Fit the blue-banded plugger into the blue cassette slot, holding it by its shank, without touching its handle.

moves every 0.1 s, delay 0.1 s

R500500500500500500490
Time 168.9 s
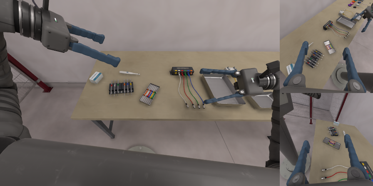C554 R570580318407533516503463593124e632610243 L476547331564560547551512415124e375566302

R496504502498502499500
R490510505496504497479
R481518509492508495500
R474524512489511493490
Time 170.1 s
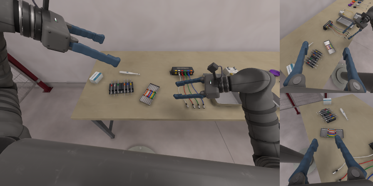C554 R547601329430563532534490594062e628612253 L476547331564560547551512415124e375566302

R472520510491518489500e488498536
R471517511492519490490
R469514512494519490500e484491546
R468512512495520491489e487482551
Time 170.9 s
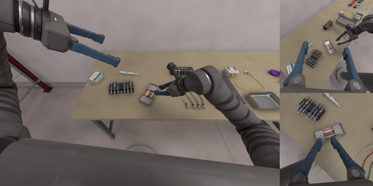C554 R527610336461580546568491573025e620603280 L476547331564560547551512415124e375566302

R467506512501516499500e492408561
R465507513501517500490e476401560
R461509514502518501500e456397559
R457511516503519503500e435399555
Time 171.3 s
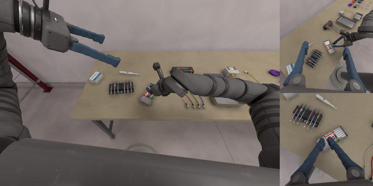C554 R513613341474579555582488556010e614566306 L476547331564561547551512415124e375566302

R455514517504520504500e418409546
R454518517504521505500e406426535
R452522515505521507500e400447524
R452526514505520508500e403468515
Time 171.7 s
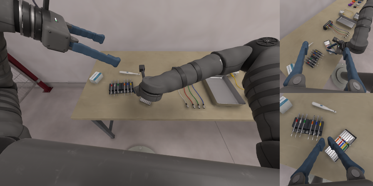C554 R500617346483575564592489537010e592543318 L476547331564561547551512415124e375566302

R455527511504518508500e414486508
R462526508503515508500e430498503
R470522505503511507500e449505500
R479516503502507505500e466507499
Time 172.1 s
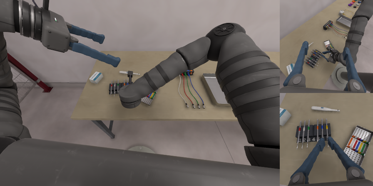C554 R484627350491570571599498515010e558536321 L476547331564560547551512415124e375566302

R488510502501504503500e482505499
Re493503500
hold
hold
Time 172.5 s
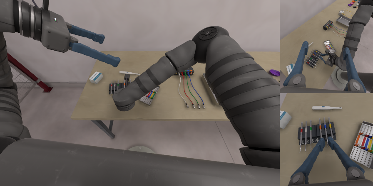C554 R481630351492569572599500511010e553537321 L476547331564560547551512415124e375566302

hold
R501510500e496502500
R501520501e490504499
R501525501e487505499
R501521501e488504499
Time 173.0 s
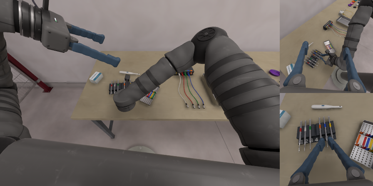C554 R481634351492569572599500511010e550538321 L476547331564560547551512415124e375566302

R501513500e493502499
hold
hold
R500500500499500500490
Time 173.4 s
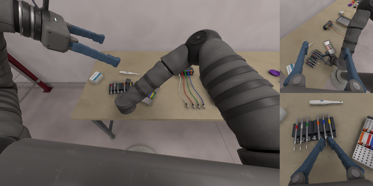C554 R482638351492569572599500511010e549539321 L476547331564560547551512415124e375566302

hold
hold
hold
hold
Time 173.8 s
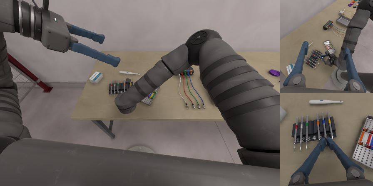C554 R482638351492570571599500511001e549539321 L476547331564560547551512415124e375566302

hold
R500497500
R500494500
R500487500
R502482499500501500500
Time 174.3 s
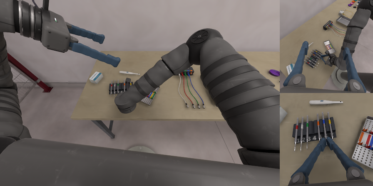C554 R482636351492570571599500511001e549538321 L476547331564560547551512415124e375566302

R510479497500505500500
R520481493500510500500
R531486490499516500500
R537491487499520500500
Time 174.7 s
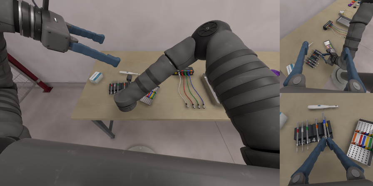C554 R487630349498570571600501502001e552532320 L476547331564560547551512415124e375566302

R540495485499522499500e500490498
R542499484499522499500e500493499
R542502484499522499500e502496499
R542504485498522500500
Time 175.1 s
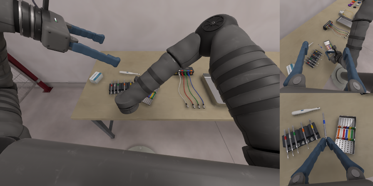C554 R501629344516571569597500478001e553530320 L476547331564560547551512415124e375566302

R538505486498520500500
R533507487499518500500
R526508490499514499500
R519508493499510499500
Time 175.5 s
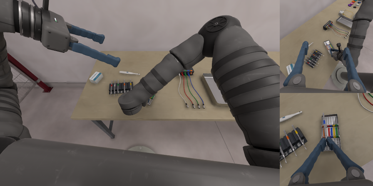C554 R512631340528572563591500459001e555531320 L476547331564560547551512415124e375566302

R511505496499506500500
R505503498500503500500
hold
R500500500
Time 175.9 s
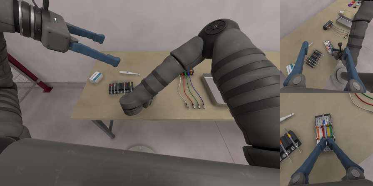C554 R515632339533573560588500452001e556533321 L476547331564560547551512415124e375566302

hold
hold
R500506500501500500500
R500512500
R500516499501499499500
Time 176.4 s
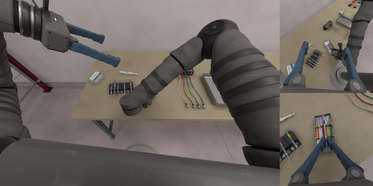C554 R516634339533572561588500452001e555534321 L476547331564560547551512415124e375566302

R500514500
R500511499
R500508500
hold
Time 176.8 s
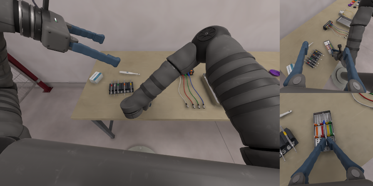C554 R516638339533572562588499453001e553537321 L476547331564560547551512415124e375566302

hold
hold
R500501500500500501510
R500501500500500500503
R500499500
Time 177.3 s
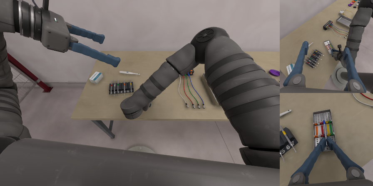C554 R515639339533572562588500453001e553538321 L476547331564560547551512415124e375566302

R500493500
R500485500
R499475498
R498467496500500500524
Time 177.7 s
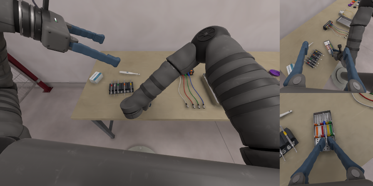C554 R515636339533571562588500453008e554535321 L476547331564560547551512415124e375566302

R495459490
R492454486500501500540
R491457484500501500540
R492465486500500500540
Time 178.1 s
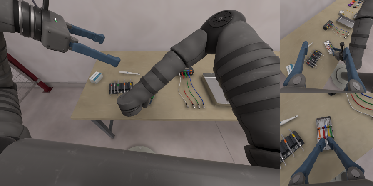C554 R513622335533572562588500453011e554524319 L476547331564560547551512415124e375566302

R495479491500500500535
R498490495
hold
hold
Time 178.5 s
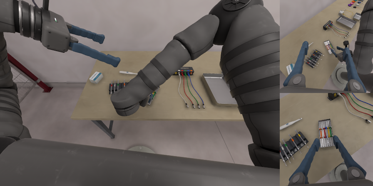C554 R512615332533572562588500453053e554520317 L476547331564560547551512415124e375566302

hold
hold
hold
hold
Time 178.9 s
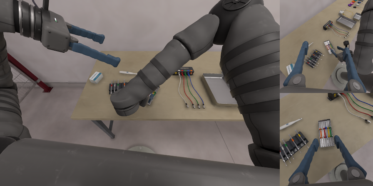C554 R512615332533572562588500453056e554520317 L476547331564560547551512415124e375566302

hold
hold
hold
hold
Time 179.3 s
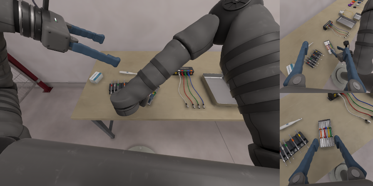C554 R512615332533572562588500453056e554520317 L476547331564560547551512415124e375566302

done
